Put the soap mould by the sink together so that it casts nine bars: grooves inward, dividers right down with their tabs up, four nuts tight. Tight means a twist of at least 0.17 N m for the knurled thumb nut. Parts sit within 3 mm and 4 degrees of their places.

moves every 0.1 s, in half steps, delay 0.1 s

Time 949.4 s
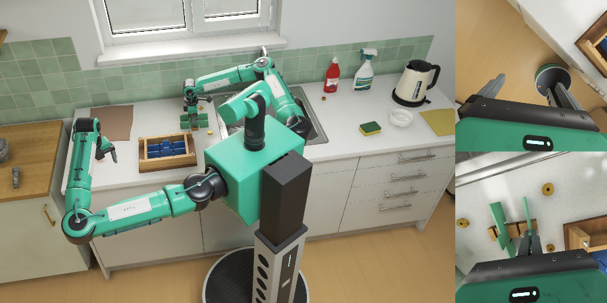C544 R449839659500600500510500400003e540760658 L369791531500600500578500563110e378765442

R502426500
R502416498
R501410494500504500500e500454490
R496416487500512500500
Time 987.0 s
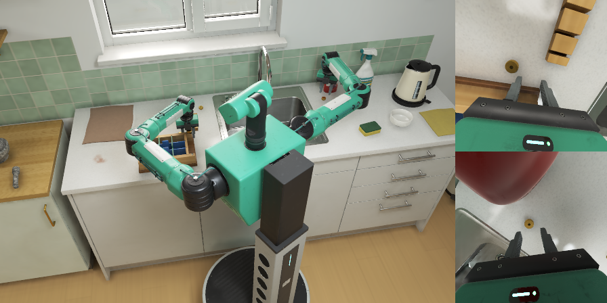C544 R630837718500600499590500457040e643776626 L444851641500600500599500514040e402781558

L501498496500500500460
hold
hold
L498498498
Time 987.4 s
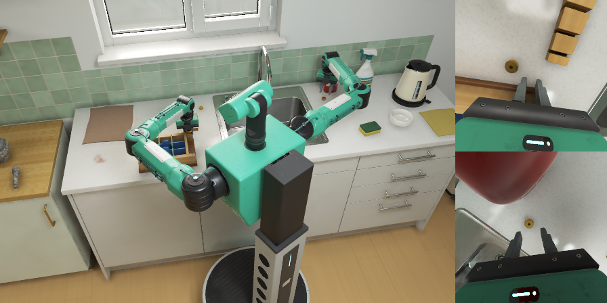C544 R630837718500600499590500457040e643776626 L444851641500600500599500514008e402781558

hold
hold
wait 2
L500498498500500500540
hold
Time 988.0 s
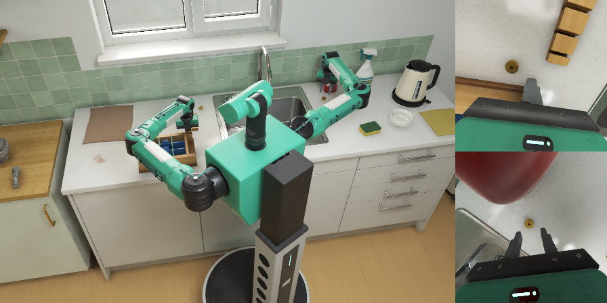C544 R630837718500600499590500457040e643776626 L444851641500600500599500514000e402781558

hold
hold
hold
hold
L501490496
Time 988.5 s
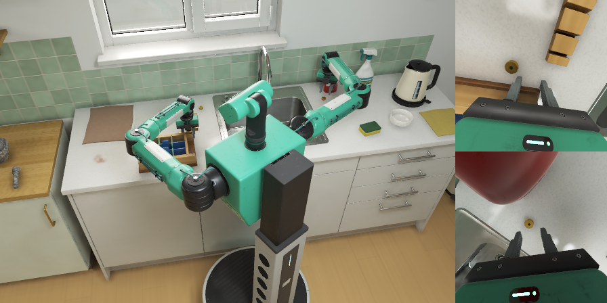C544 R630837718500600499590500457040e643776626 L444851641500600500599500514040e402782558

L501478496
L499462496
L498452498
L500452498
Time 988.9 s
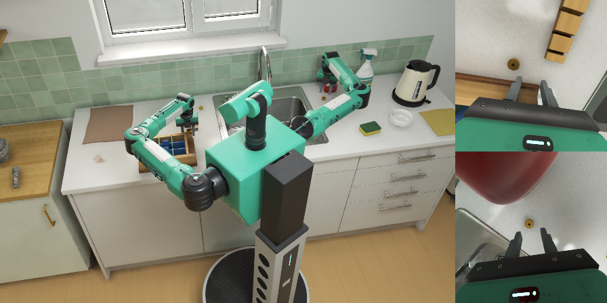C544 R630837718500600499590500457040e643776626 L444846641500600500599500514040e402780558

L500462498
L501476496
hold
L498496498
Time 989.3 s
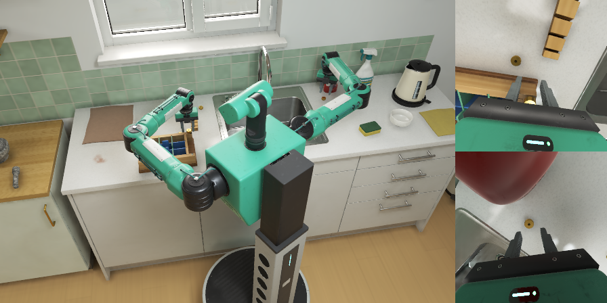C544 R630837718500600499590500457040e643776626 L445839641500600500599500514040e402776558

L498498498e507494507
hold
hold
hold
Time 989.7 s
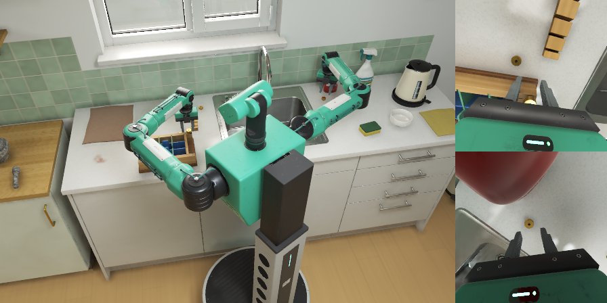C544 R630837718500600499590500457040e643776626 L444839641500600500599500514040e402775558

L485496501
L472494509
L454492515
L447492520
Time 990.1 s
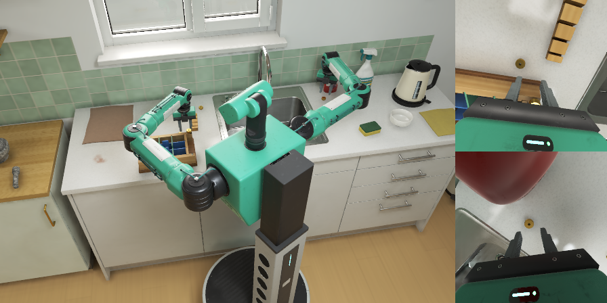C544 R630837718500600499590500457040e643776626 L441838643500600500599500514040e401775558

L454492515
L472494509
L487494502
hold
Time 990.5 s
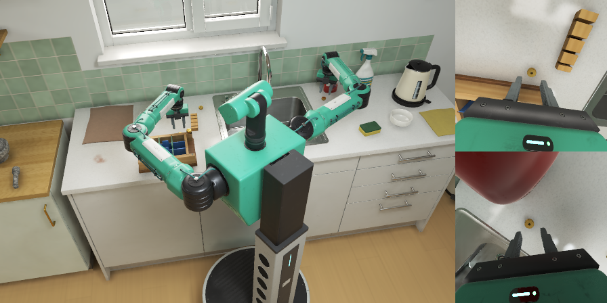C544 R630837718500600499590500457040e643776626 L432837646500600500599500514040e401775558

hold
hold
hold
L500508498
L502520500
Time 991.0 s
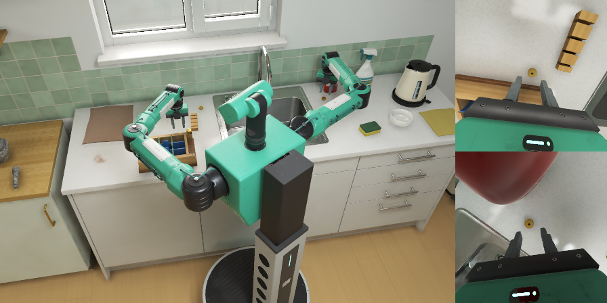C544 R630837718500600499590500457040e643776626 L432837646500600500599500514040e401775558

L504534501
L502540500e511518508
L502544498
L500540498
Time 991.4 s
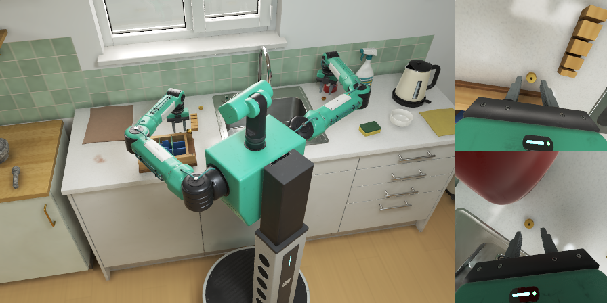C544 R630837718500600499590500457040e643777626 L433845647500600500599500514040e402778558

L501530496
L499518496
L501508496
hold
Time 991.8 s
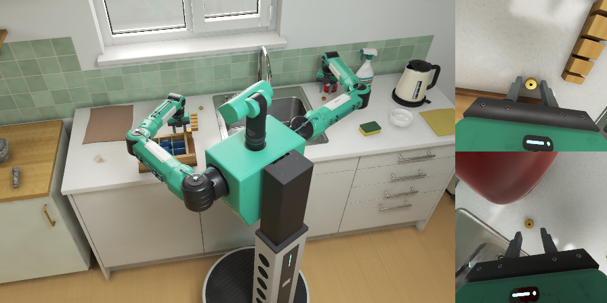C544 R630837718500600499590500457040e643777626 L433851647500600500599500514040e403782559

hold
L498496498500500500460
L498498498
hold
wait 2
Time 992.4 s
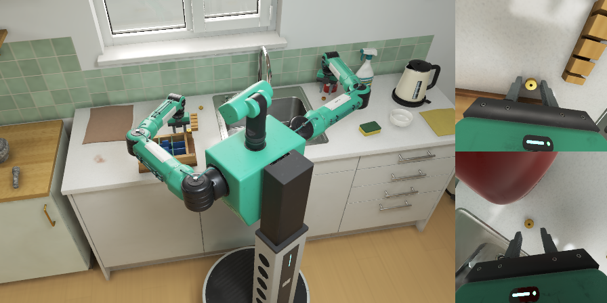C544 R630837718500600499590500457040e643777625 L433851647500600500599500514040e403782559

hold
hold
hold
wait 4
L501476496
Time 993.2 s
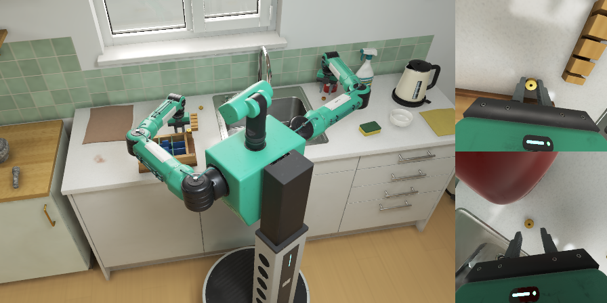C544 R630837718500600499590500457040e643777626 L433851647500600500599500514023e403782559

L501452496
L500428498
L501418496e501456504
L500412498e504448503
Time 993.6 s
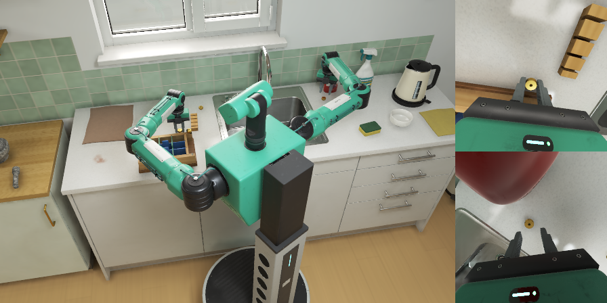C544 R630837718500600499590500457040e643777625 L433843647500600500599500514023e402778558

L497416495500502500500
L480422488500508500500
L458434475500514500500
L430458462500524498500
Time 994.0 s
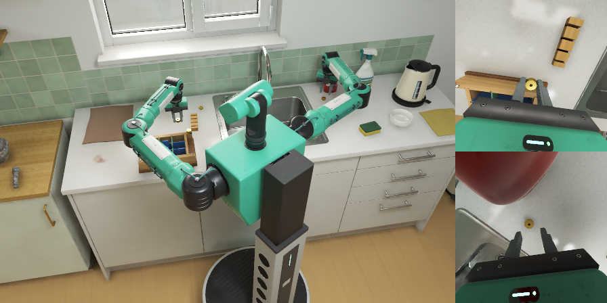C544 R630838718500600499590500457040e643776626 L431826646499600500599501512023e401768557

L410484452500532498500
L400498448500536500500e453502448
L402498448500536502500e457498447
L404498448500534500500e463498452
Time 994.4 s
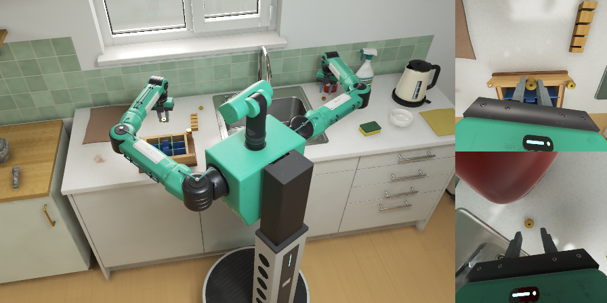C544 R630837718500600499590500457040e643776626 L414821638500600500600500491023e391767546

L402498448500534500500
L402500450500534500500
L413502454500532502500
L439514468498522502500
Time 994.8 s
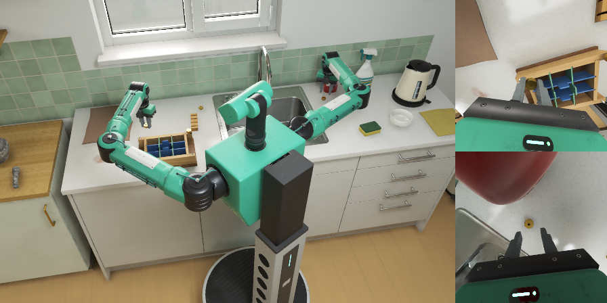C544 R630837718500600499590500457040e643777626 L393821628500600501594500466023e382767534

L471522484500510500500
L491516494
L499504496
L501498496
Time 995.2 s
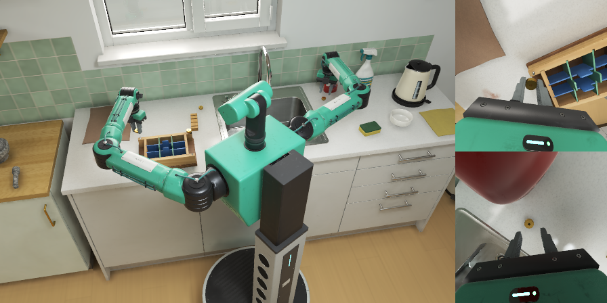C544 R630838718500600499590500457040e643777626 L385824624500600500590500456023e380770530

L499498496500500500500
hold
L500498498
hold
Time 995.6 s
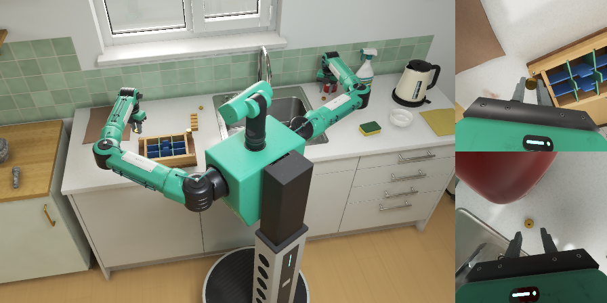C544 R630837718500600499590500457040e643777626 L385824624500600500590500456023e380770529

hold
L505512497
L509526498e503510507
L511530498e503508505
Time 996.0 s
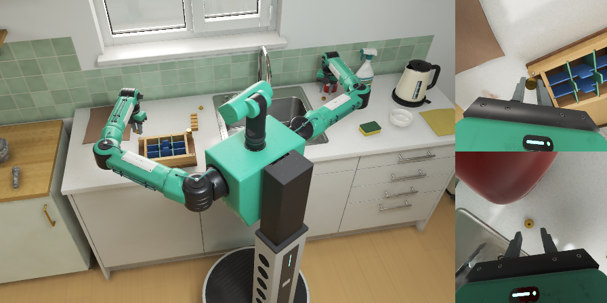C544 R630837718500600499590500457040e643777626 L385826624500600500590500456023e380770530

L509524498
L507518497
L502512498
L500512498
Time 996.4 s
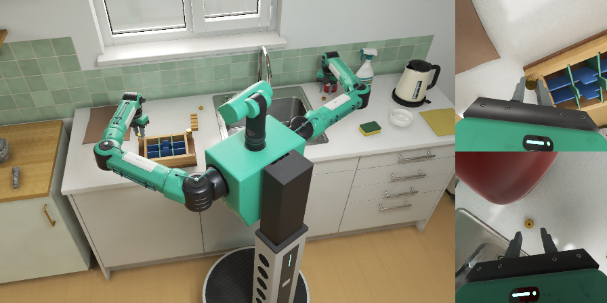C544 R630837718500600499590500457040e643777626 L387831624500600500590500456023e380772530

L499514496
L499512496
L501512496
hold
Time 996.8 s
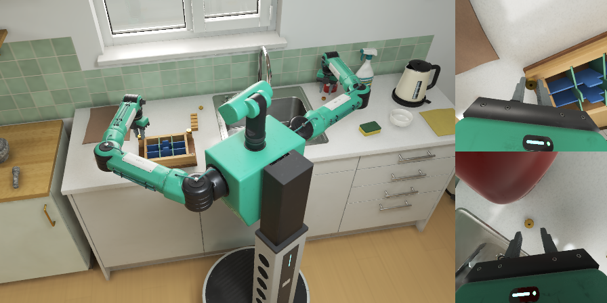C544 R630837718500600499590500457040e643777626 L387834624500600500590500456023e380773530

L503504496500508498500
L503504496500546498500
L503504496500588500500
L503504496500608500500e502502502
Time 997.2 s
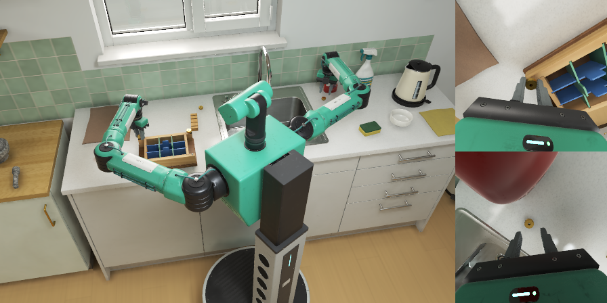C544 R630837718500600499590500457040e643777626 L387834624500600501578500438023e380774530

L503504496500614500500
L503504496500614500500
L503504496500612500500e501502506
L503504496500612500500
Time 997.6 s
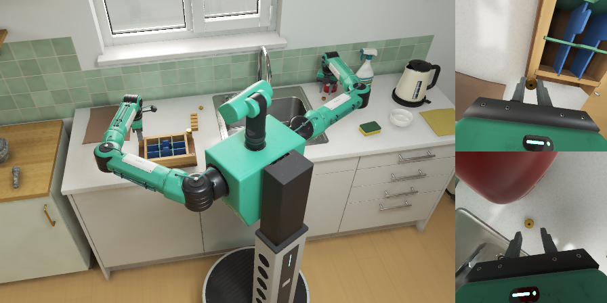C544 R630837718500600499590500457040e643776626 L387834624500600501498501400023e380774530

L503504496500614500500
L503504496500614500500e501502506
L502502498500606500500
L502502498500568500500
